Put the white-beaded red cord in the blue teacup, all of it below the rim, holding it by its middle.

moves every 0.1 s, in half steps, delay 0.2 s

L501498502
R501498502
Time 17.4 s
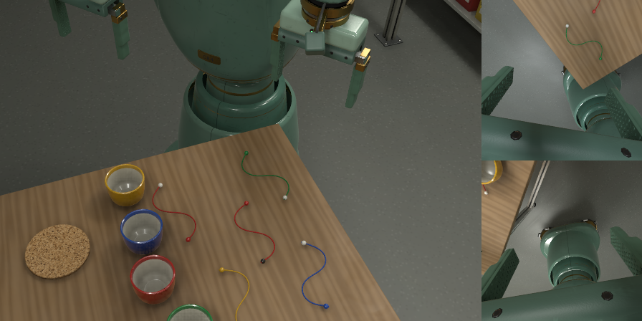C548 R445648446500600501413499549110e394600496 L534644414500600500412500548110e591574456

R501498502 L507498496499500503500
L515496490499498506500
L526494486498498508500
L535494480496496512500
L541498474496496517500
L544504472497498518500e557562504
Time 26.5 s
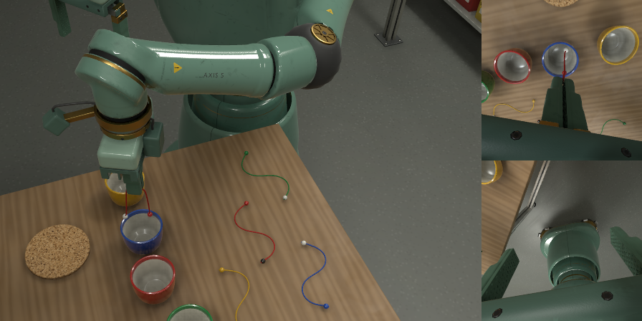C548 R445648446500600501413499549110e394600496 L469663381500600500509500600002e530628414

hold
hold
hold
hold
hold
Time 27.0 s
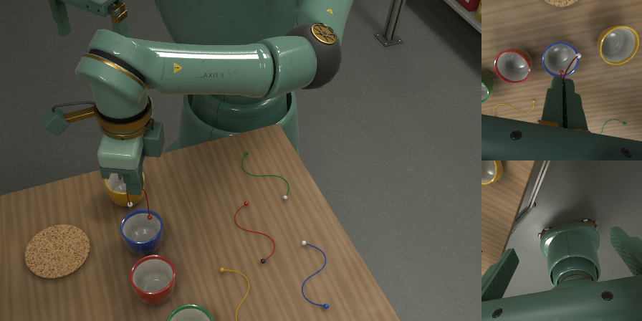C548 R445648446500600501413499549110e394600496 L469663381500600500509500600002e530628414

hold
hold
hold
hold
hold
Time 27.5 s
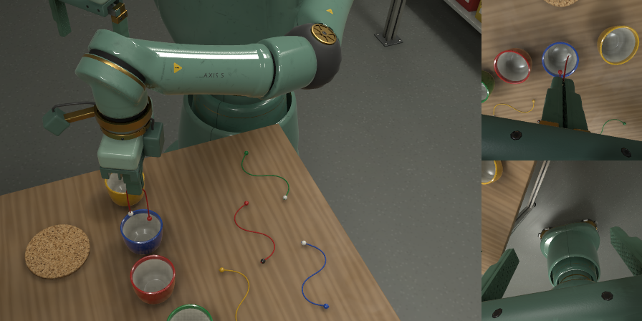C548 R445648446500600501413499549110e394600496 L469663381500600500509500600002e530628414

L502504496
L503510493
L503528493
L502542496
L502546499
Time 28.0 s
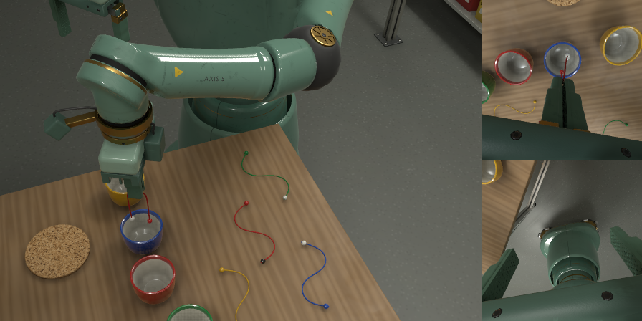C548 R445648446500600501413499549110e394600496 L469665379500600500509500600002e530628414

L501540502
L501524502
hold
hold
hold
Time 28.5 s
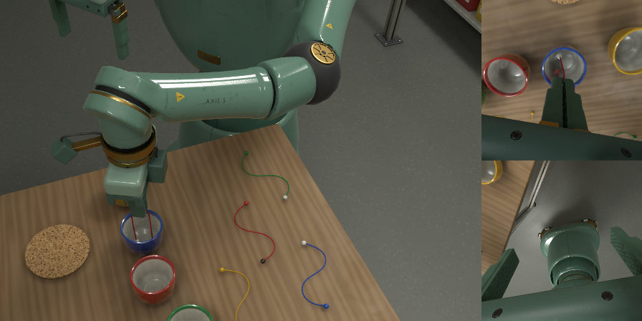C548 R445648446500600501413499549110e394600496 L469675379500600500510500600002e531635414

hold
hold
hold
L501520502
L499542503
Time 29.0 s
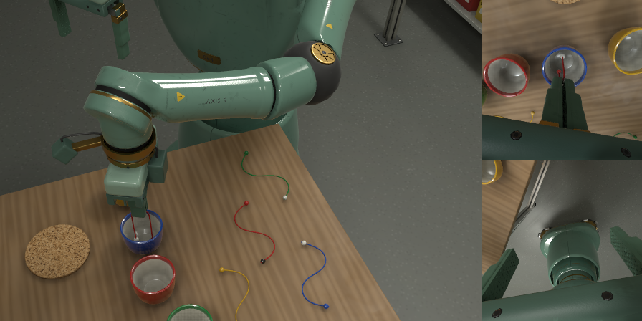C548 R445648446500600501413499549110e394600496 L469675379500600500510500600002e531635414

L499558503
L500562504
L500554504
L501540502
L501520502
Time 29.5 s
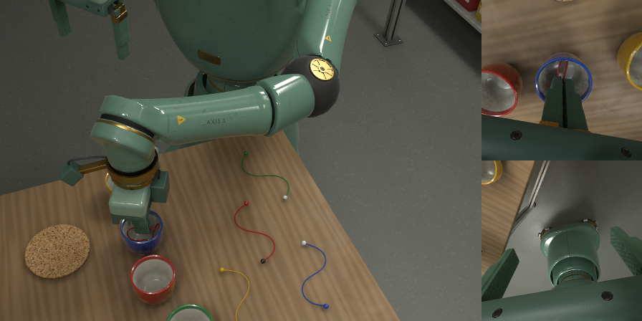C548 R445648446500600501413500549110e394600496 L469688380500600500510500600002e532642415

hold
hold
hold
hold
hold
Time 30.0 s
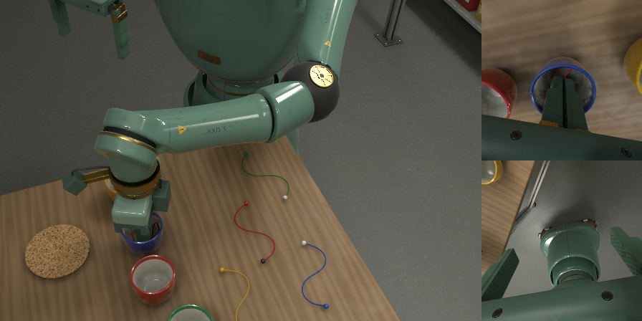C548 R445648446500600501413499549110e394600496 L469692380500600500510500600002e532645415

hold
hold
hold
L500500500500500500513
hold
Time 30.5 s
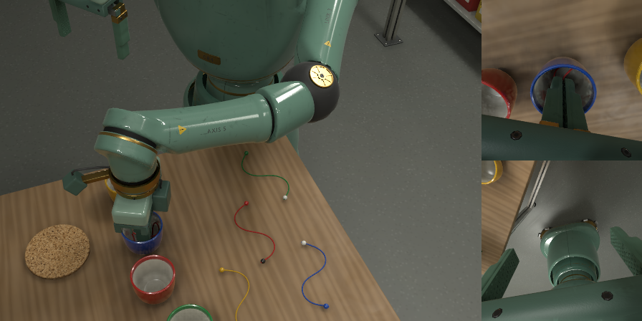C548 R445648446500600501413499549110e394600496 L469692380500600500510500600002e532645415

L499498503
hold
L501498502
hold
hold
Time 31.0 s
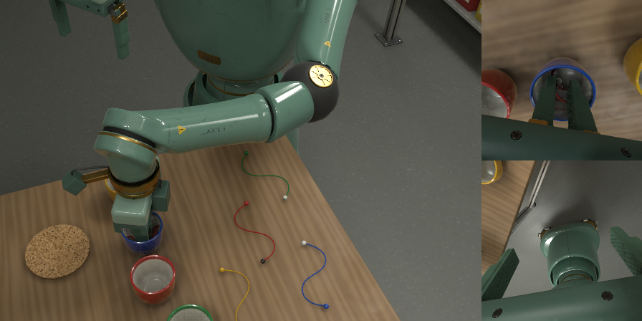C548 R445648446500600501413499549110e394600496 L469692380500600500510500600015e532645415

hold
L501472502
L501440502
L501412502
L501398502
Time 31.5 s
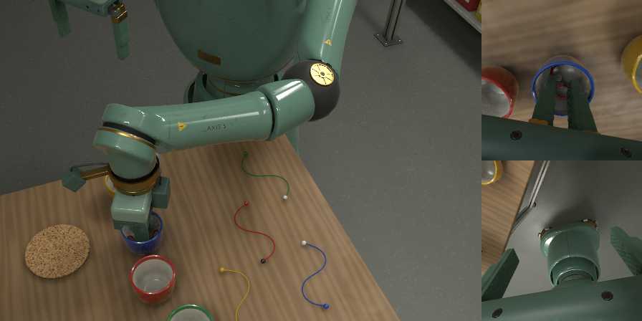C548 R445648446500600501413499549110e394600496 L469690380500600500510500600015e532644415

L499402503
L499420503
L501452502
L500482500
hold
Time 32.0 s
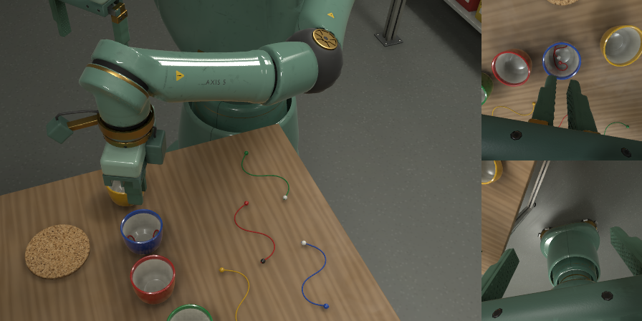C548 R445648446500600501413499549110e394600496 L469665380500600500509501600015e531629414

hold
L501498502
hold
hold
hold
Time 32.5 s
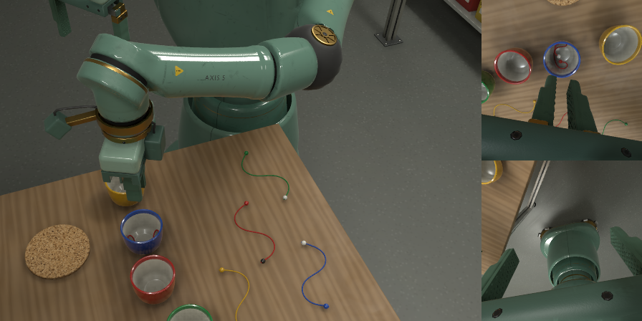C548 R445648446500600501413499549110e394600496 L469664380500600500509500600015e530628414

hold
hold
hold
hold
hold
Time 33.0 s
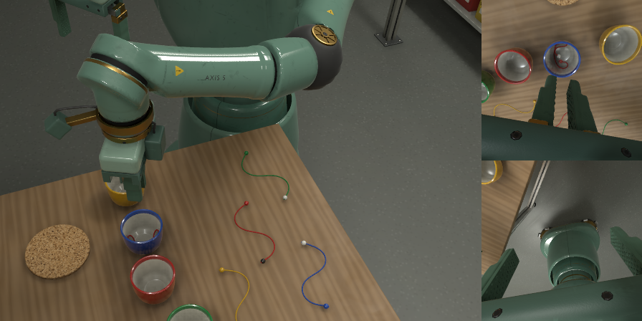C548 R445648446500600501413499549110e394600496 L469664380500600500509500600015e530628414

hold
hold
hold
hold
hold
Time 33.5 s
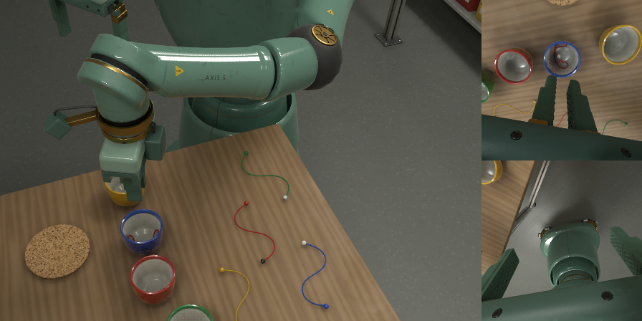C548 R445648446500600501413499549110e394600496 L469664380500600500509500600015e530628414

hold
hold
hold
hold
hold
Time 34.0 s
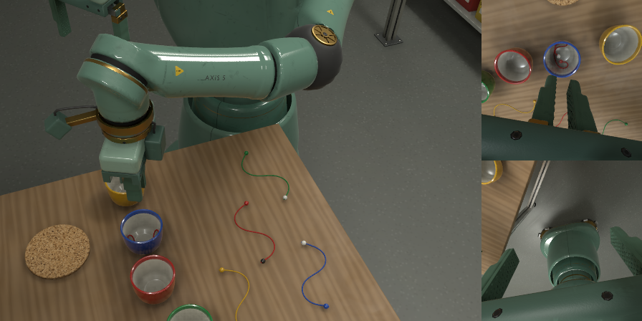C548 R445648446500600501413499549110e394600496 L469664380500600500509500600015e530628414

hold
hold
hold
hold
hold
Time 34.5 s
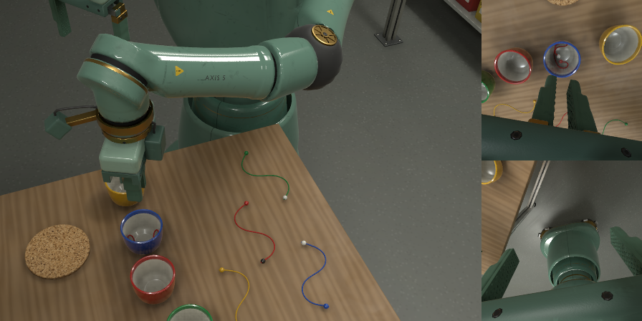C548 R445648446500600501413499549110e394600496 L469664380500600500509500600015e530628414

done
